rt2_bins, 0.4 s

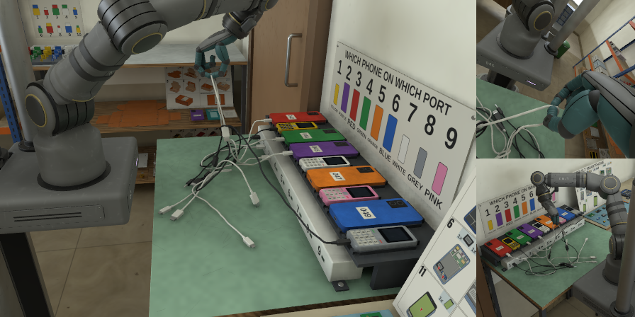R 366 93 250, -3 -9 -100, -93 36 -1, 0, tips 15 32 90, 16 42 91, 6 38 53. Base. Camera 297 -776 502, 14 88 -46, 99 -15 1

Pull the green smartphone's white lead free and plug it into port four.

0 128 128 128 128 128 128 255 128 128 128 128 128 128 128 128 128 128 128 128
